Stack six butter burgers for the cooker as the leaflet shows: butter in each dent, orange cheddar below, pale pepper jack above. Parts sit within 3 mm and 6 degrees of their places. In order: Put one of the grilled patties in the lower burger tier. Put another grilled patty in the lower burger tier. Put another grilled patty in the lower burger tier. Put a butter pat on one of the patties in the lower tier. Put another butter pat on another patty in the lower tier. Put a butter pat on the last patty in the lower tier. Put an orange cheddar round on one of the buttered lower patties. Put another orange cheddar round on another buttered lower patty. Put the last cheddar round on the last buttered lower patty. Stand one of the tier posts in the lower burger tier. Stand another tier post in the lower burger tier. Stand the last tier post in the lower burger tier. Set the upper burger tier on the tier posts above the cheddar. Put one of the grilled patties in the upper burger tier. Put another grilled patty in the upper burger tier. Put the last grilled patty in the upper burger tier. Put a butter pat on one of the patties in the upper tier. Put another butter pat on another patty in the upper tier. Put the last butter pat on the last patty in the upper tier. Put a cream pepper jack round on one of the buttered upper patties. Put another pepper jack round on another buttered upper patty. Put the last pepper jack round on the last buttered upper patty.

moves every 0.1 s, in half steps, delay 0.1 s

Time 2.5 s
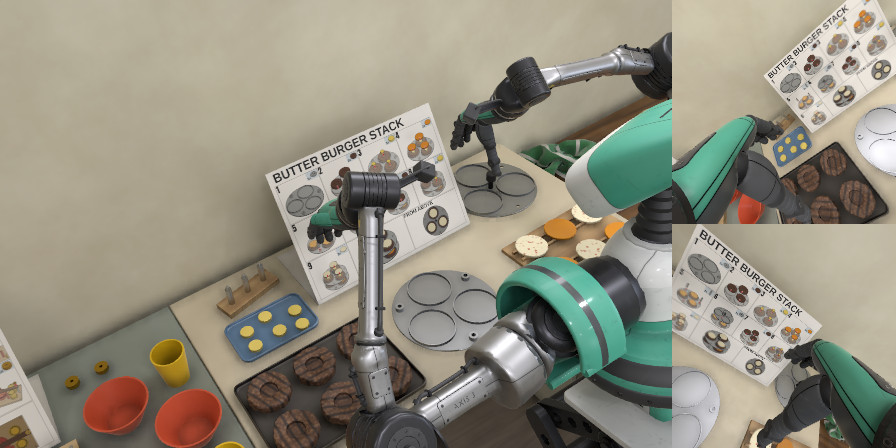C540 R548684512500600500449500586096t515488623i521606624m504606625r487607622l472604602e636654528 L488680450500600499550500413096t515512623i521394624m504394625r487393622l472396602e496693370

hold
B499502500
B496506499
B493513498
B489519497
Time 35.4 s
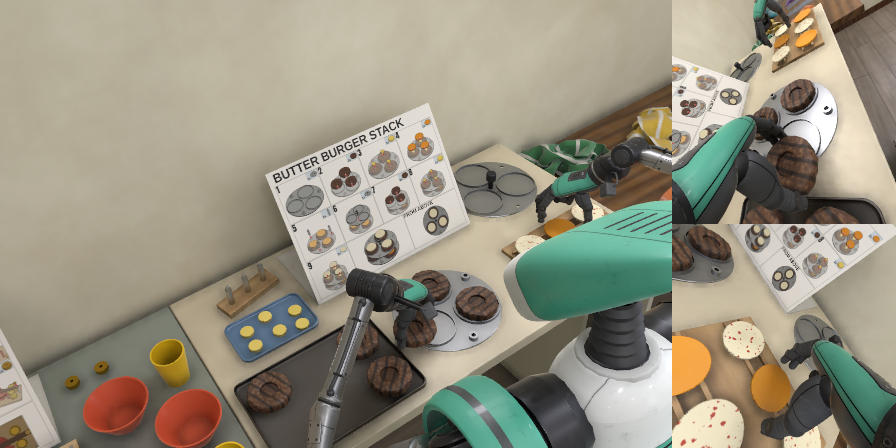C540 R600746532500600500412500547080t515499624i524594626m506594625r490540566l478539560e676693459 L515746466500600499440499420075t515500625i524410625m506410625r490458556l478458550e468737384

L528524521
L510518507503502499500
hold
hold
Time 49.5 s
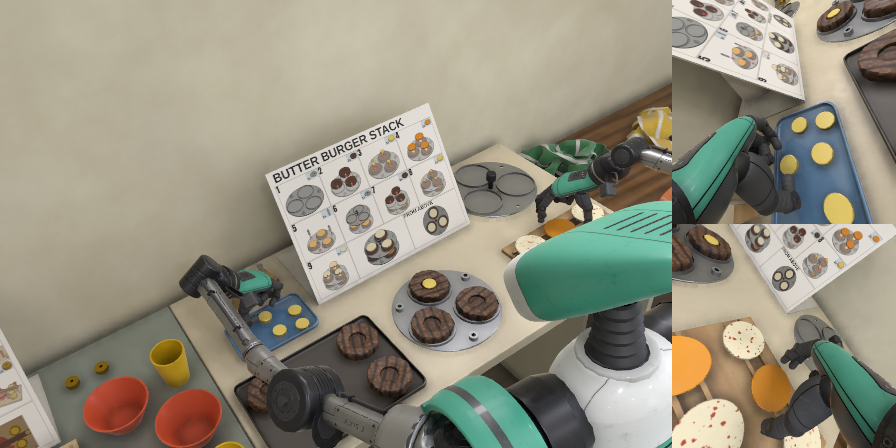C540 R600746532500600500412500547080t515499624i524594626m506594625r490540566l478539560e676693459 L434753486501600500438500421022t517479606i516427608m506457574r490460566l479461559e465712403

L497518503
L497522503
L497522501
L500514500
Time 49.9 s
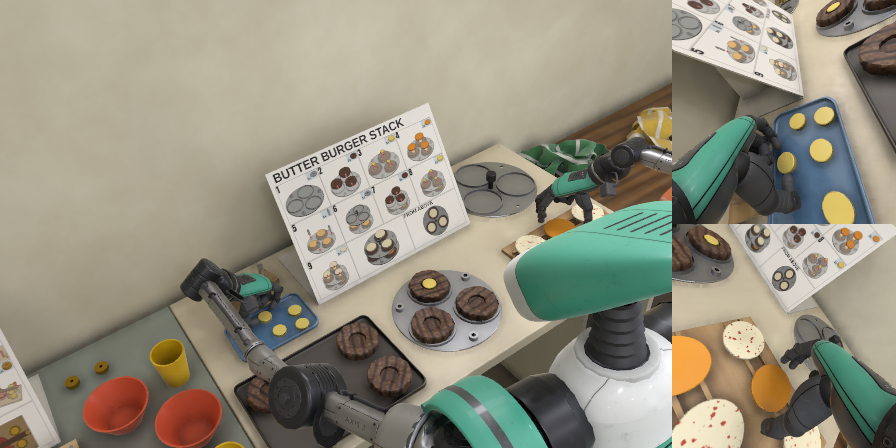C540 R600746532500600500412500547080t515499624i524594626m506594625r490540566l478539560e676693459 L433757487500600500439500421022t517479606i516427608m506457574r490460566l479461559e466712405

hold
hold
Lt500497500i500502500
Lt501495500i501505500
hold
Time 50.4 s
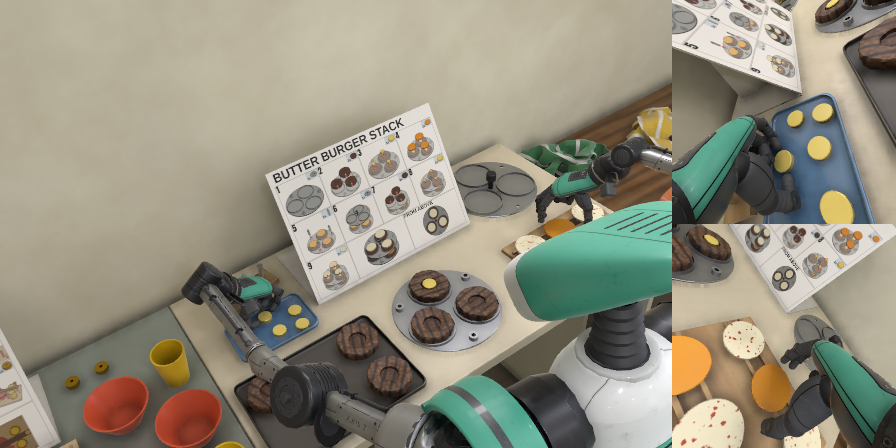C540 R600746532500600500412500547080t515499624i524594626m506594625r490540566l478539560e676693459 L434758487500600500439501421020t517478606i517429607m506457574r490460566l479461559e466712405

Li500504501
Lt500498500i500504501
Lt500502500i500500501
Lt499500499i500502499r500500499
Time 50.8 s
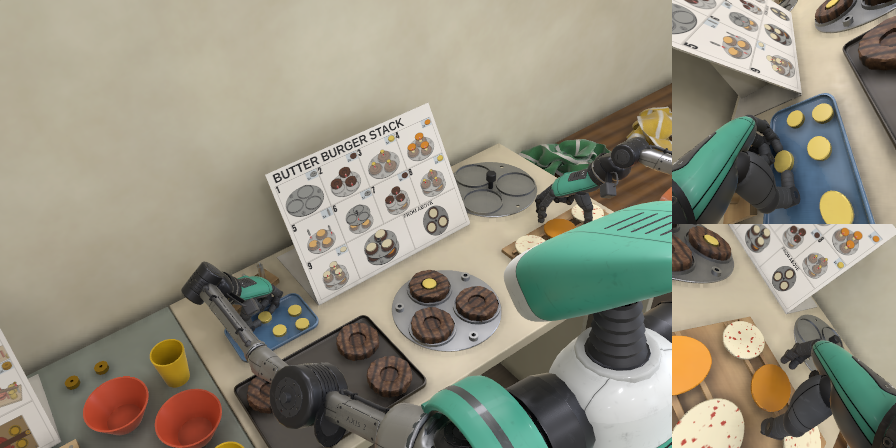C540 R600746532500600500412500547080t515499624i524594626m506594625r490540566l478539560e676693459 L434758487500600500439500421014t517474607i517433608m506457574r490460566l479461559e466712405

Lt500497498i501503498m500500497r500500497l500500498
L499500497t500495499i501505498
L500492500m500500497r500500497l501500497
L503482499t501495499i501506499m500500497r500500497
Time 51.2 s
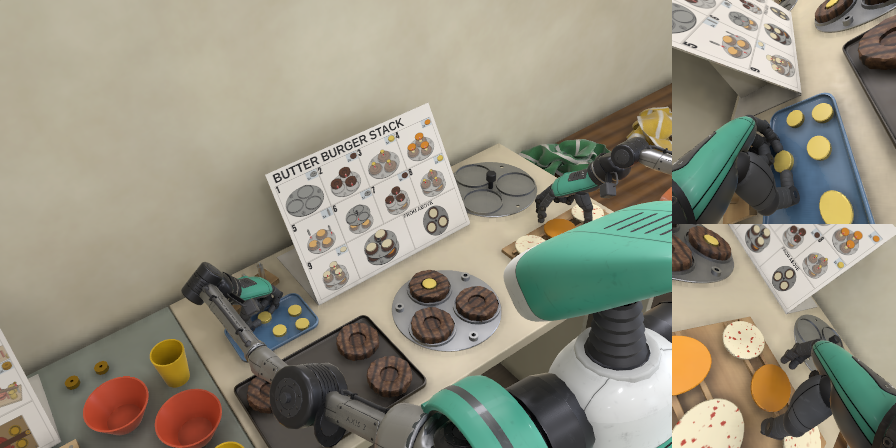C540 R600746532500600500412500547080t515499624i524594626m506594625r490540566l478539560e676694459 L433758487500600500439500421013t517474606i518434607m507457571r490460563l479461557e466712404

L517466496500498500500m500500497r500500497l501499498
L536458492500496500500i501507498m500500497r500500497l500500498
L563466485500492500500t500495498m500500497r500500497l500500498
L587478480500490500500e483554432
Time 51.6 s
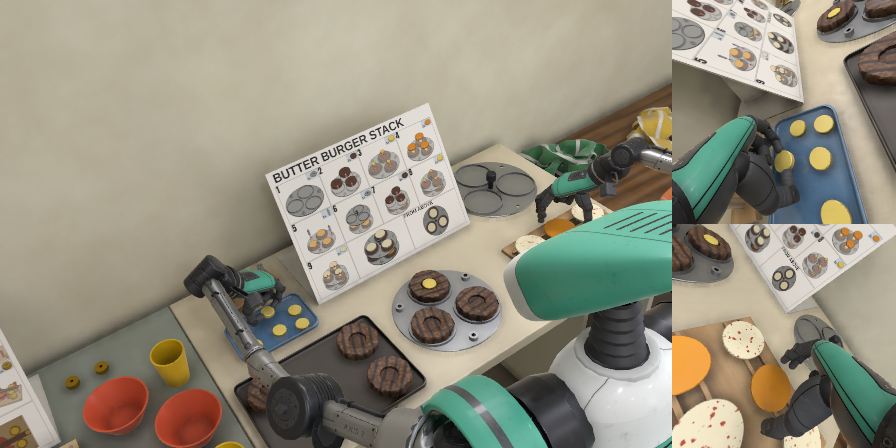C540 R600746532500600500412500547080t515499624i524594626m506594625r490540566l478539560e676693459 L441751485500600500441500419013t518473606i518435608m507457567r490460559l479461554e463719397

L602490480500490500500m500500497r500499498l500499498
L609494483501492498500
L611496489499492497500
L610496492499490497500m500499499r500499499l500499499
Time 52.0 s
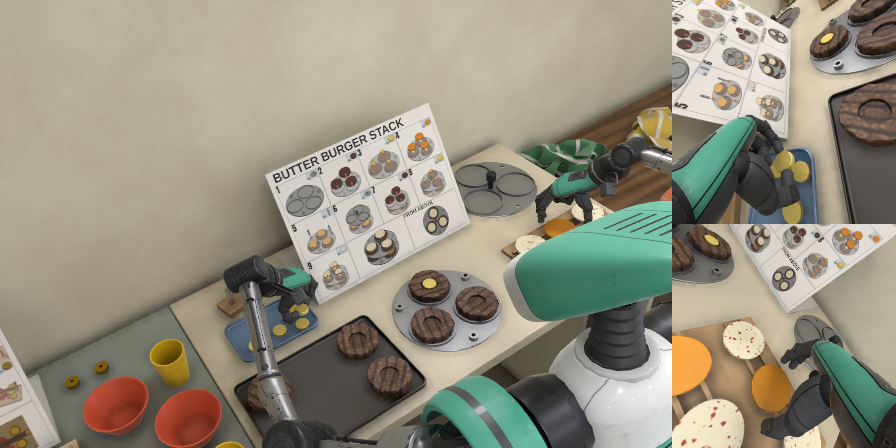C540 R600746532500600500412500547080t515499624i524594626m506594625r490540566l478539560e676694459 L464749482499600500446499416012t518473606i518434608m507457564r490459558l479460552e462728386

L612496498501490498500
L611496499501490498500
L610498501499490497500m500499499r499499499l500499499
L610496503498490499500
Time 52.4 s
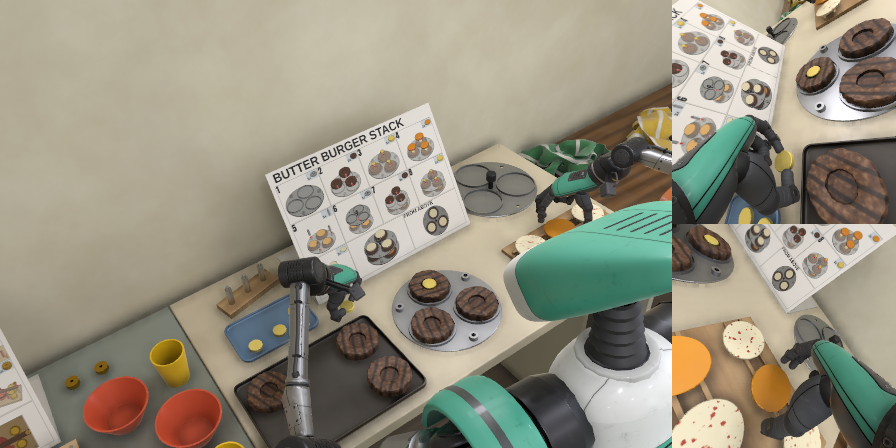C540 R600746532500600500412500547080t515499624i524594626m506594625r490540566l478539560e676694459 L487749481500600500453500412013t518473606i518434608m507455563r490459557l478458551e465733385

L611496504500492500500
L611496504500492500500
L610498501500492500500
L610496503500490500500
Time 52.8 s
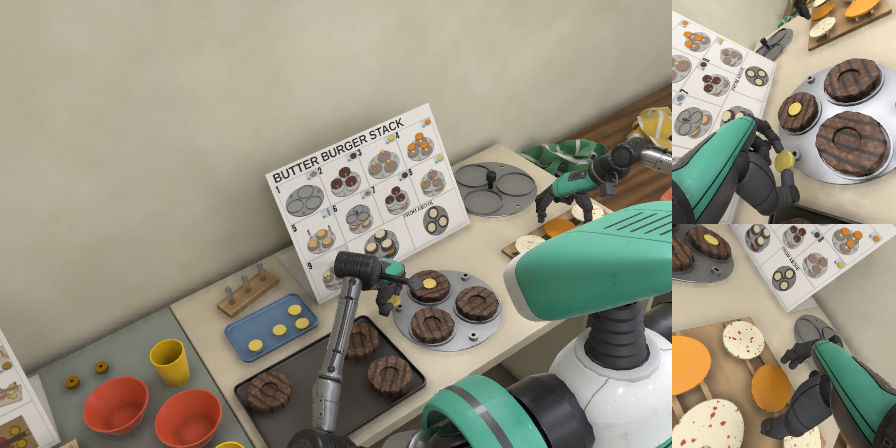C540 R600746532500600500412500547080t515499624i524594626m506594625r490540566l478539560e676694459 L508748482500600500458499409013t518473606i518434608m507455563r490458556l478458551e471736391

L610496503500490500500
L610496501500490500500
L606500502500492500500
L597508502500492500500
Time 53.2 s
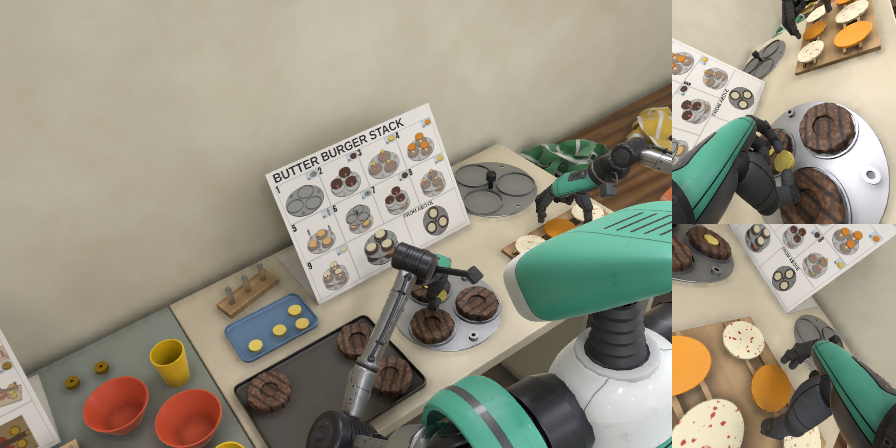C540 R600746532500600500412500547080t515499624i524594626m506594625r490540566l478539560e676694459 L531748483499600500465499406013t518473606i518434608m507455563r490458556l478458551e480739401

L571518502500494500500
L541526500502496501500
L515520500
L503508499501500498500
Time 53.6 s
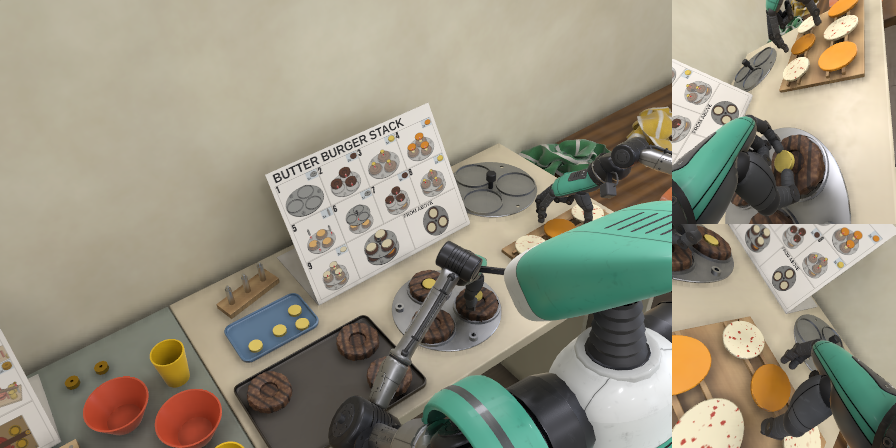C540 R600746532500600500412500547080t515499624i524594626m506594625r490540566l478539560e676694459 L544752483499600500469499405013t518473606i518434608m507455563r490458556l478458551e486741404

hold
hold
L502502501i501506498r500499500
L502506501t500499499i500502499
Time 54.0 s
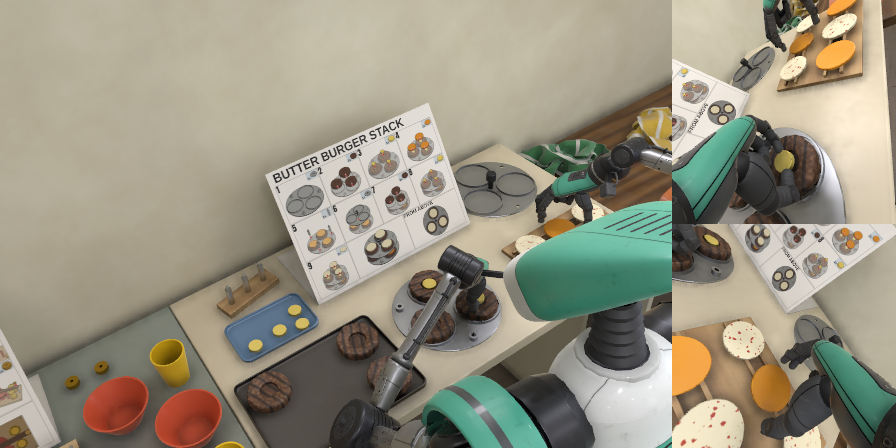C540 R600746532500600500412500547080t515499624i524594626m506594625r490540566l478539560e676694459 L544752483500600500469500405013t518473606i518434608m507455563r490458556l478458551e486741403

L500504500t500501500i500499500r500501500
Lt500502500i500499500r500501500
Lt500502500i500499500
L500496500t500503500i500498500
